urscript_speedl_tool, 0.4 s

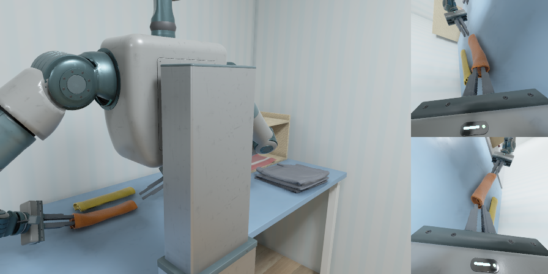R -261 514 1152, -80 43 -42, -55 -80 24, 11. L -484 523 944, 42 40 82, 26 81 -53, 11. Base. Camera 563, 0 22 98, 100 -1 0

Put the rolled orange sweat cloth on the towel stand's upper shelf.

speedl(in_tool([0.000, 0.000, 0.000, 0.00, 0.00, 0.00]), a=5) # right
rq_move(233) # right
speedl(in_tool([-0.003, 0.003, -0.030, 0.00, 0.00, 0.00]), a=5) # left
rq_move(232) # left
set_base([0.000, 0.000, 0.000])
